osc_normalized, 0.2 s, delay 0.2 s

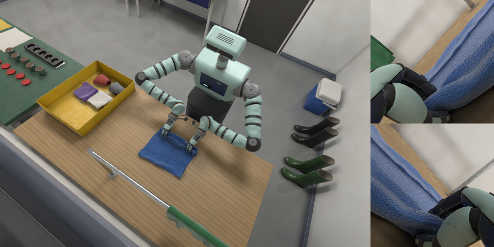R 501 -101 822, 37 -1 -93, 93 -1 37, 14, tips 13 25 104, 18 52 106, 3 52 105. L 496 79 822, 36 0 -93, -93 1 -36, 15, tips 13 -24 105, 18 -52 105, 3 -51 105. Base. Camera 928 199 1832, -49 -20 -85, -53 84 10

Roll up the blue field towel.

[-0.004, -0.002, 0.009, 0.003, 0.096, -0.007, 0.66, 0.000, 0.000, 0.000, 0.000, 0.000, 0.000, 0.000, 0.000, 0.000, -0.006, -0.002, 0.009, 0.007, 0.112, -0.001, 0.69, 0.000, 0.000, 0.000, 0.005, 0.006, 0.000, 0.000, 0.007, 0.002, 0.000, 0.000, 0.000]
